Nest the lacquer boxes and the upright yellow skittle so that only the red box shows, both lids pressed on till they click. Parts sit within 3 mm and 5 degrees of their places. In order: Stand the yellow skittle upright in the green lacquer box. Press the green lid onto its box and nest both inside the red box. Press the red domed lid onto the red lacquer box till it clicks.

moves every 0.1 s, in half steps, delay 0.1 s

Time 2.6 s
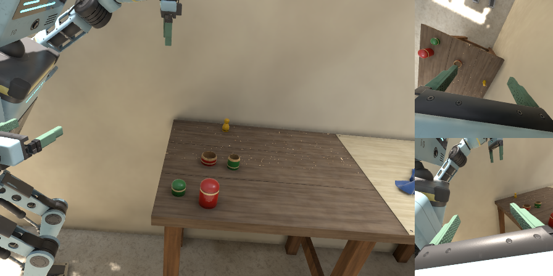C530 R407592408526508596597494475110e365659353 L469562519501600500484500599110e403545534

hold
B501499501
B502496502
B503492504
B505487506
B508483508
B510480510
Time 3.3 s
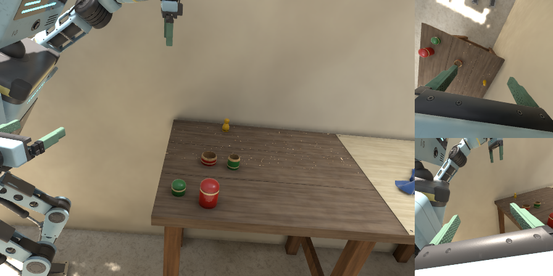C530 R410592405524508597597494476110e370659349 L471562517501600500483501599110e405545531

B511477511
B512473513
B514470515
B515468516
B516467516
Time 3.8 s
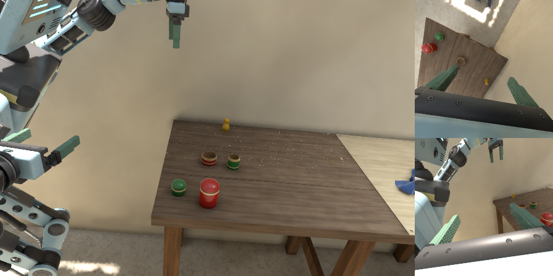C530 R423592396520508598598494481110e386659337 L477562511501600500478500598110e411545521

B516465517
B517464518
B517463518
B517463518
B517464518
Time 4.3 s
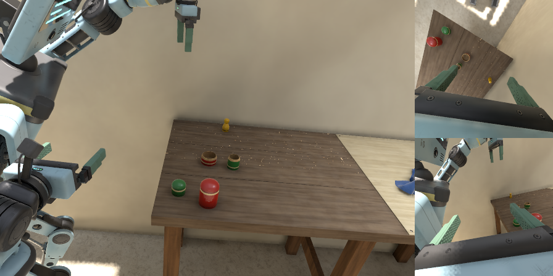C530 R442592383512508599599494488110e408659323 L488562502501600500471500596110e420545508

B517464518
B517465517
B516467516
B514469515
B513472514
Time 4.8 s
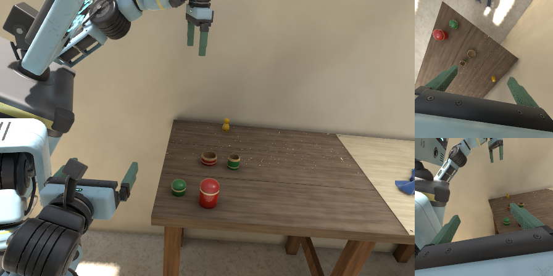C530 R460592374506508600600494495110e429659312 L498562495501600500465500594110e430545497

B512475513
B511477511
B509481510
B507485508
B505489505
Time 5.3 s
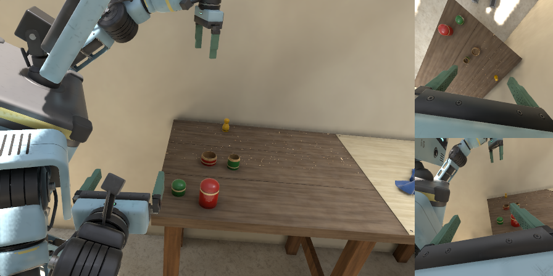C530 R470592369502508600600494499110e443659305 L503562492501600500461500592110e436545490

B503493503
B501496502
hold
hold
hold
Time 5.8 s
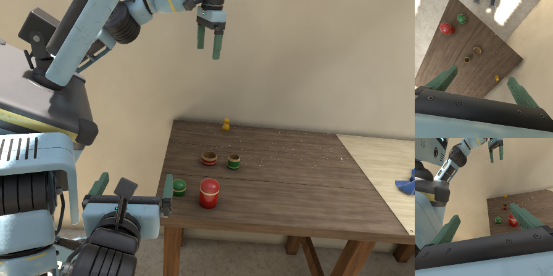C530 R472592368501508600600494500110e445659304 L504562491501600500460500592110e437545489

hold
hold
hold
hold
L497504500502506501500
L496508502503512503500
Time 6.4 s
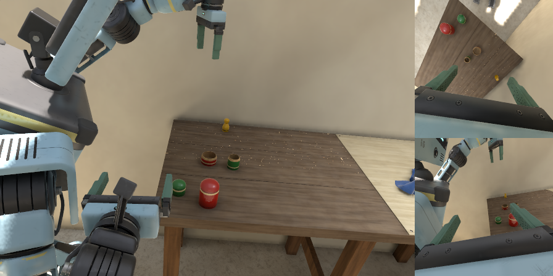C530 R472592368501508600600494500110e445659304 L504562491501600501462500592110e436545490

L492514503504520501500
L488518505506528502500
L486520507507532504500
L488524508507534504500
L489524509507536504500
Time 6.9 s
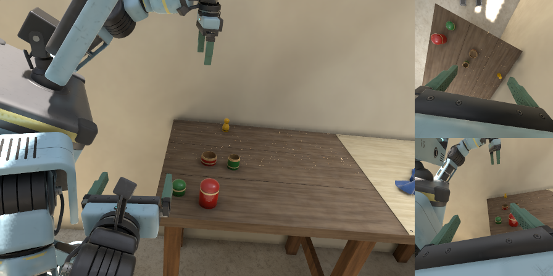C530 R472592368501508600600494500110e445659304 L501567492499600507487493599110e431542497

L491522511506538505500e487496518
L492524512508538506500
L495524512509536505500
L498524514507536504500
L499524517507536504500
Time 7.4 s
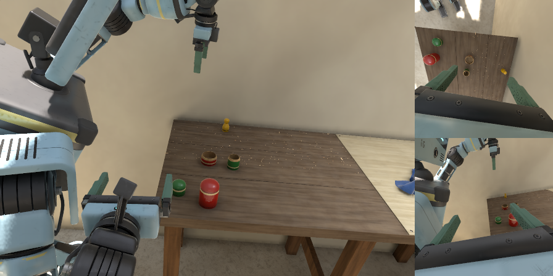C530 R472592368501508600600494500110e445659304 L500574496498599515523486596110e428542503

L499526517507536504500
L501526517509536505500e493502515
L503526518509536505500e495502512
L504524520507536504500e495506515
L506526521507536504500e497510519
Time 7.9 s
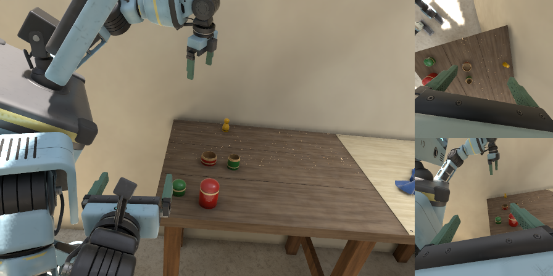C530 R472592368501508600600494500110e445659304 L500581501501597523556480581110e427544508

L507526522509536505460e499510517
L510528522509536505460e497510516
L510530522507534504460e499510517
L510528525507536504460
L512530526507536504500
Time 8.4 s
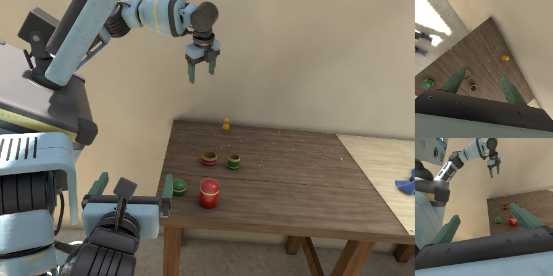C530 R472592368501508600600494500110e445659304 L503589507506595530581478555063e426547513

L515532526507536504500
L515530526509536505500e502528525
L516532527509536505500
L518534528507536504500
L519534530507536504500
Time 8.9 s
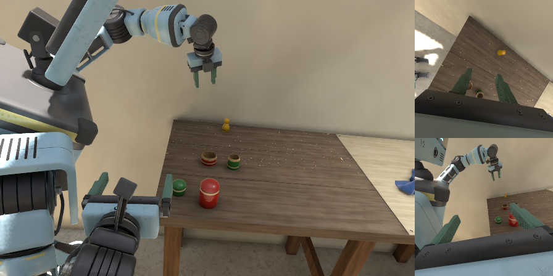C530 R472592368501508600600494500110e445659304 L507598515513593534595479522051e426553519

L519536530509536505500
L521538528509536505500
L522538529507536504500
L522538532507536504500
L524540534507536504500e501522514
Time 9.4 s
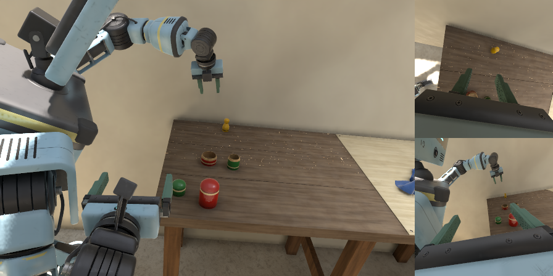C530 R472592368501508600600494500110e445659304 L513608523521591535598483486051e427561524

L525542532507536504500e500522513
L525544532509536505500e504526511
L527544533509536505500
L528546535507536504500
L528548535507536504500
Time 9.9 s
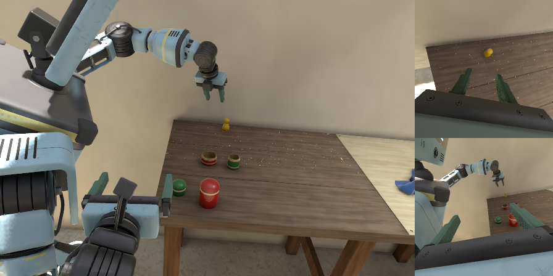C530 R472592368501508600600494500110e445659304 L520620532529590533587489452051e428568527

L528550535509536502500
L530552536509536502500
L530552536507536504500
L528550535507534504500
L527546530507530504500
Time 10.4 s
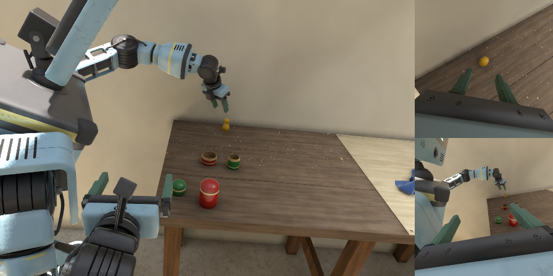C530 R472592368501508600600494500110e445659304 L529635542537589529566497425051e431580528

L520536522506524502500e515524492
L514524514504516501500
L506510508
L500504503500502500500
hold
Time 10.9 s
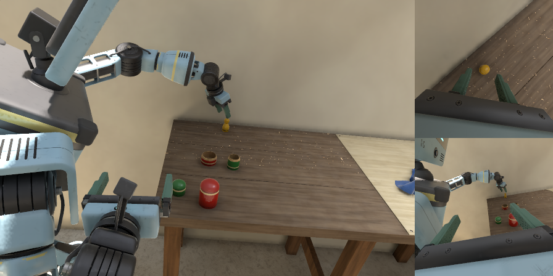C530 R472592368501508600600494500110e445659304 L532640546539588526556500417051e434584527

hold
L506506500
L514516502
L520532504
L523542509500500500486
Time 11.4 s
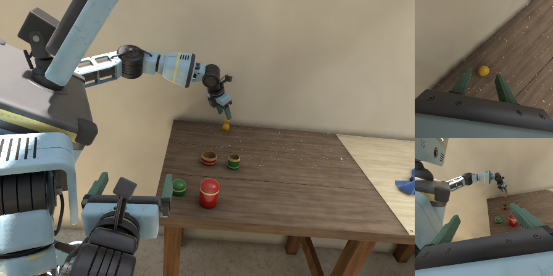C530 R472592368501508600600494500110e445659304 L534644547539588526556500417051e437588524

L518538510
L509524508
L505510504
hold
L500500500
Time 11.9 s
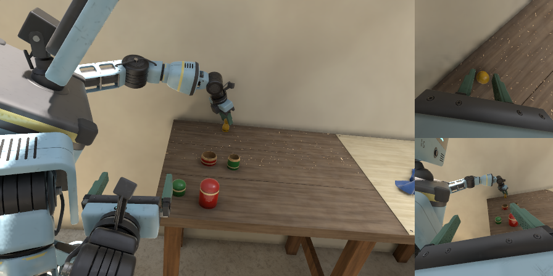C530 R472592368501508600600494500110e445659304 L537650548539588526556500417037e440593521

L500500500500500500462
hold
hold
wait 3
L500488497
L501474490
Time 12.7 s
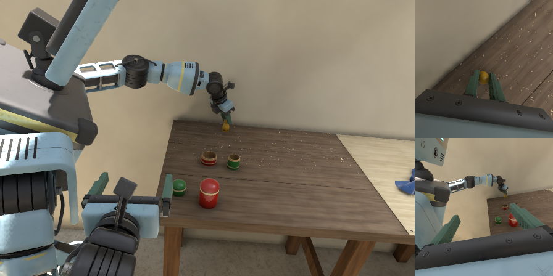C530 R472592368501508600600494500110e445659304 L537650548539588526556500417021e440592521

L499458467500508500500
L497450442500516500500
L494452421500522500500e480454517
L494464405500526500500e481458510
L493474400500530500500e486468507
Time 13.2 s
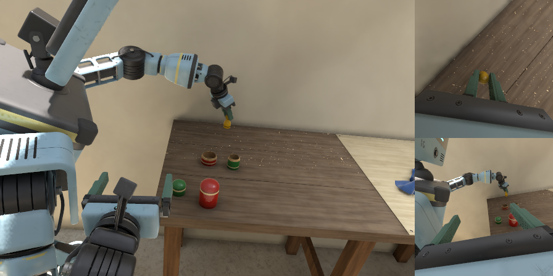C530 R472592368501508600600494500110e445659304 L536638533542588521545500411021e436582524

L493482397499530502500e494480500
L494484395499530502500e501482493
L493490394499530502500e503484490
L493492400498528499500e506488490
L494494411498524499500e508492488
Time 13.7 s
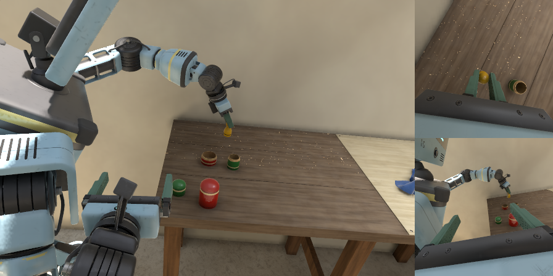C530 R472592368501508600600494500110e445659304 L534634505546588509518500402021e436577523

L495498438500518500500
L498498462500512500500
L499500483
hold
L500500500
